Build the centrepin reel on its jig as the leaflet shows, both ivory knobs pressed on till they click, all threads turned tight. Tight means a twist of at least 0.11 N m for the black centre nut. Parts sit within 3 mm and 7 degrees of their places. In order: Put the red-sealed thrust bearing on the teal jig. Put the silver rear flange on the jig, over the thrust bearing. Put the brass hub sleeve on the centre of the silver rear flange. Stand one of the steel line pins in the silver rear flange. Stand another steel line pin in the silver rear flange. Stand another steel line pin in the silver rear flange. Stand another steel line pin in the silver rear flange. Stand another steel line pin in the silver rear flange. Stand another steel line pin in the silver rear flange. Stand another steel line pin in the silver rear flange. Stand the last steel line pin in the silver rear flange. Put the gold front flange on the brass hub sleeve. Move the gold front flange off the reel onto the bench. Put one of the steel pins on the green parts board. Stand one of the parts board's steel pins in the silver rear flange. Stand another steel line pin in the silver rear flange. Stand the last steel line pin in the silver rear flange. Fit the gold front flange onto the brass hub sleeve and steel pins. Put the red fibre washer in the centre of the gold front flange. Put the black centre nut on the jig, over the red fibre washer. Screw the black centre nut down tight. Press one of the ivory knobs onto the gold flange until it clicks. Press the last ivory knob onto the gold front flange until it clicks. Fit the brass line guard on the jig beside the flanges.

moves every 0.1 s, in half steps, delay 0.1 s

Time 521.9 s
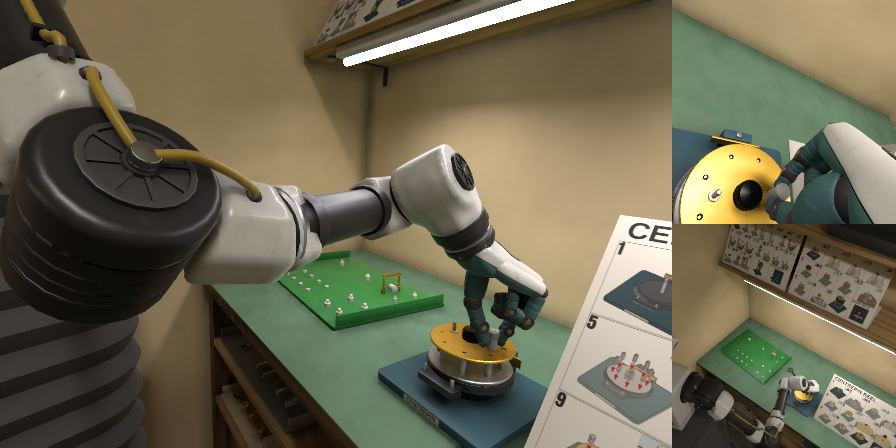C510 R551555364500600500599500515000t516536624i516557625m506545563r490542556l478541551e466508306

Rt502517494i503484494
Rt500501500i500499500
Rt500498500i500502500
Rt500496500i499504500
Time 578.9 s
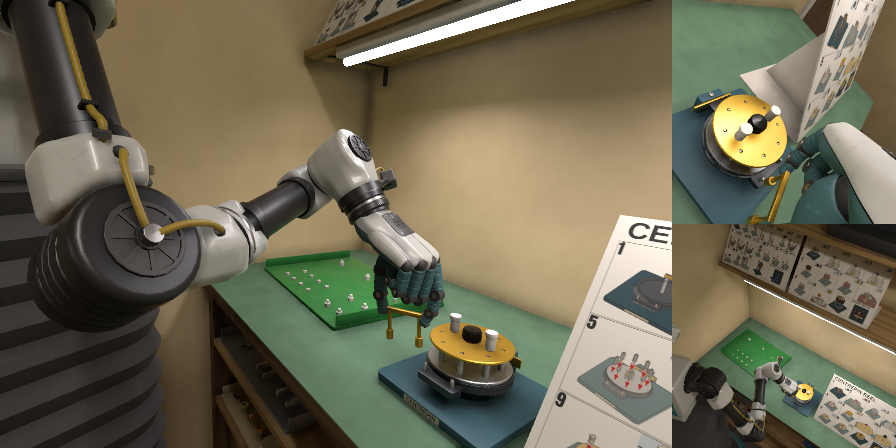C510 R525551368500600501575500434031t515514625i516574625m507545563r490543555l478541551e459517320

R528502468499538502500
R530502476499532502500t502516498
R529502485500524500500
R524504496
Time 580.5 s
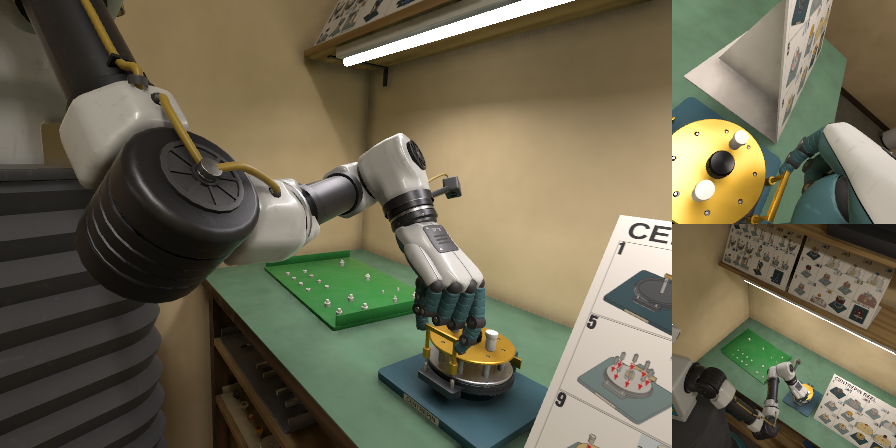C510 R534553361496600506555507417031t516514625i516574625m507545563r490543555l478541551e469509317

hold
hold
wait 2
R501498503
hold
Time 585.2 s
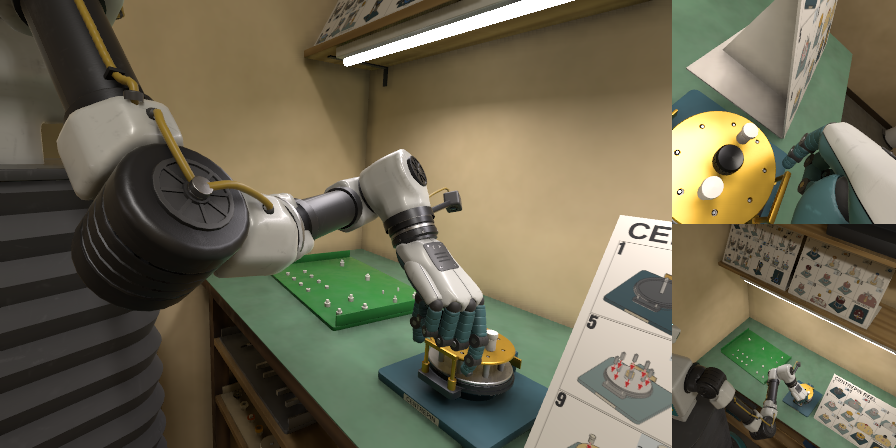C510 R534558361496600506555507417042t515508625i515585625m506544573r490540565l478540557e466513320

Rm500500501r500500501l500500501
Rl500500501
R496488502
R496476502500498500500
R491458503499492494500l501499501
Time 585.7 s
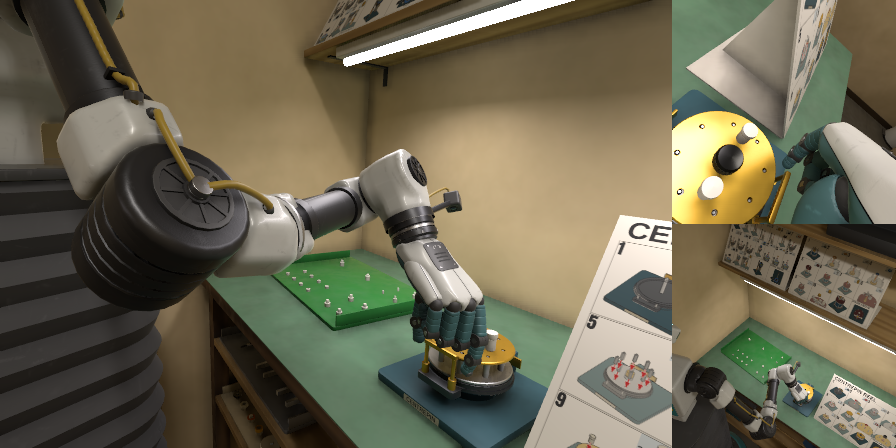C510 R534557361496600506555507417041t515508625i515585625m506543574r490540566l478540559e467512319

R480448506495486489500
R467446510491478485500
R461454513489472481500
R458460513487470480500
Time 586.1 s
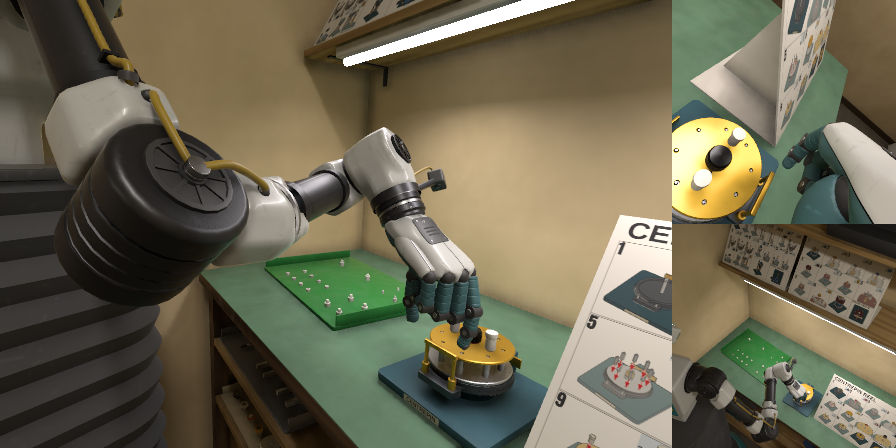C510 R530548362503600502564500423041t515508625i515585625m506543574r490540566l479539560e465511315

R458462513487470480500
R460464514486470481500
R460466514484470480500
R460466514482470481500
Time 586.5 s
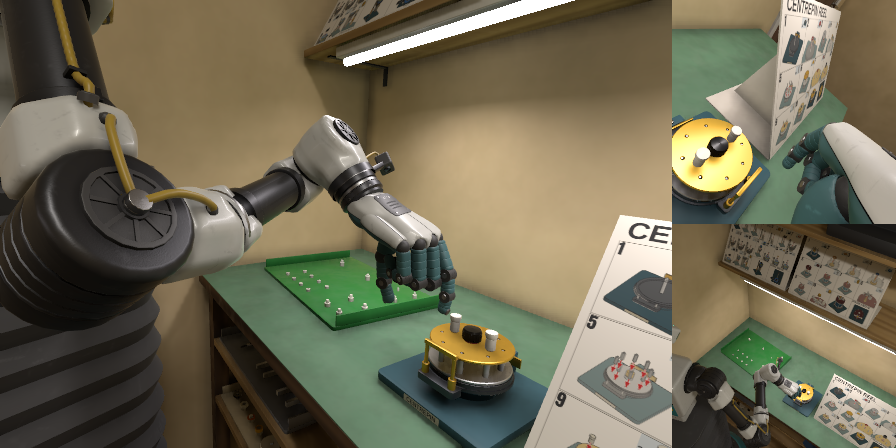C510 R523541364517598495577484438041t515508625i515585625m506543574r490540566l479539560e453517315

R458466513482470481500
R461468512482472483500
R465472510482476483500
R475478510486482488500
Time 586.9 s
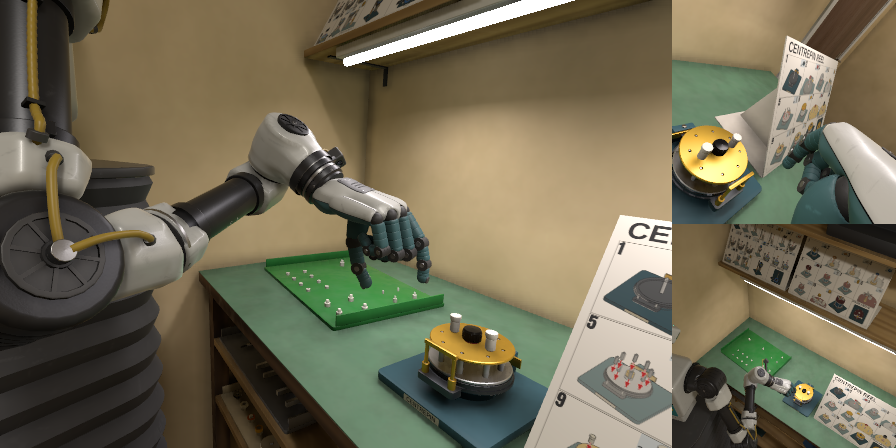C510 R516535365530595488584468457041t515508625i515585625m506543574r490540566l479539560e439523317

R483484508491488492500
R492490504
hold
R499498502498500499500
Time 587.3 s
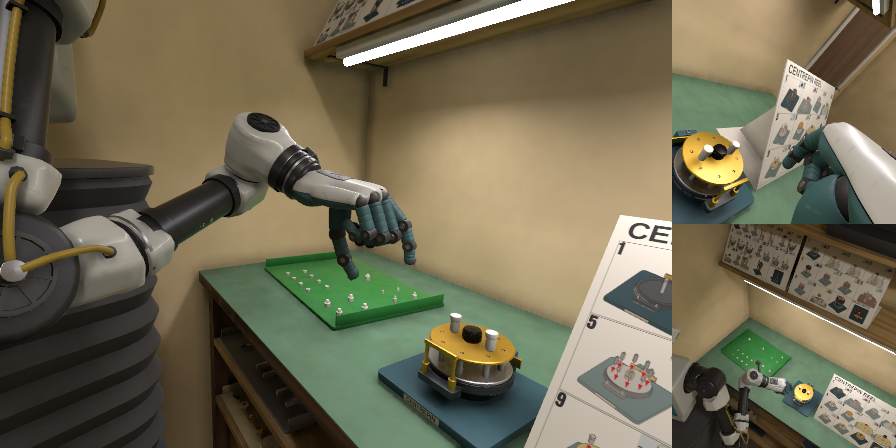C510 R513532366536592486585461465041t515508625i515585625m506543574r490540566l479539560e434523318

hold
hold
R499498504
R499498504
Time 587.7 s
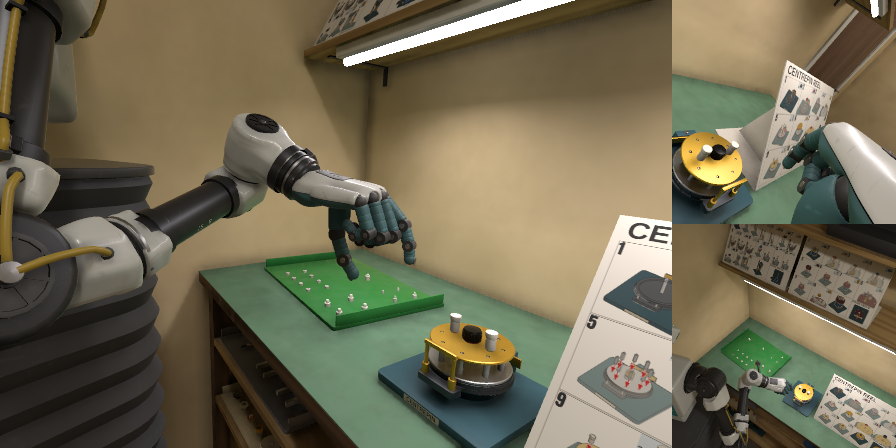C510 R513532366536592485585461465041t515508625i515585625m506543574r490540566l479539560e434524318

hold
hold
hold
hold
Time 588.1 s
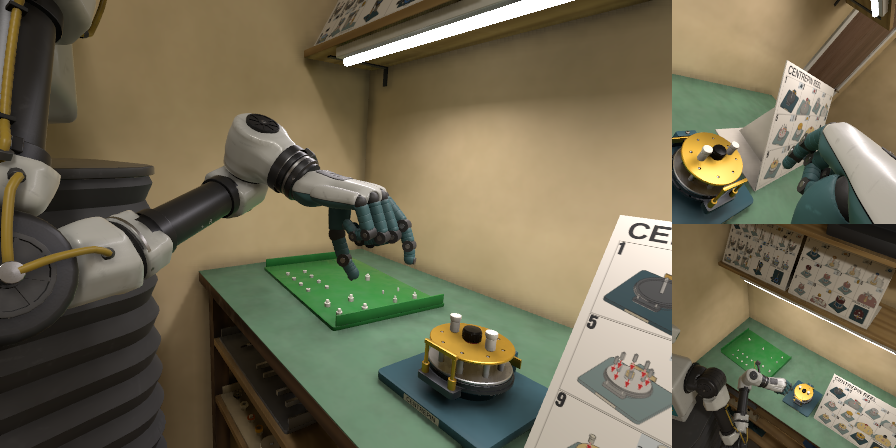C510 R513532366536592485585461465041t515508625i515585625m506543574r490540566l479539560e434524318

hold
hold
hold
hold
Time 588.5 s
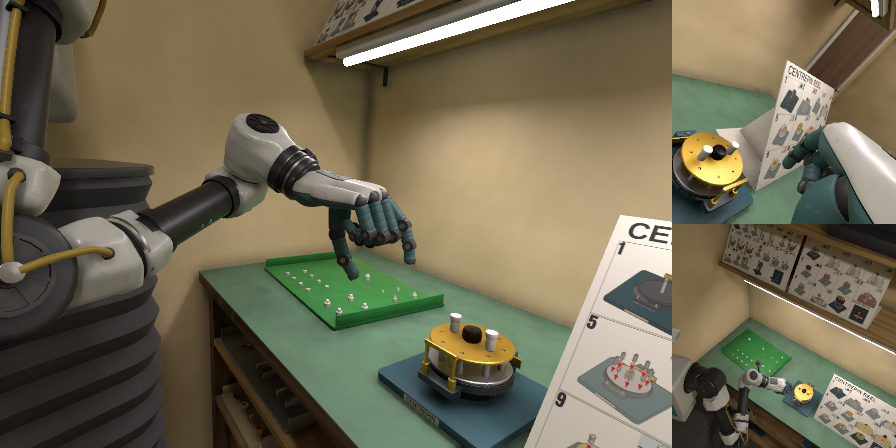C510 R513532366536592485585461465041t515508625i515585625m506543574r490540566l479539560e434524318

done
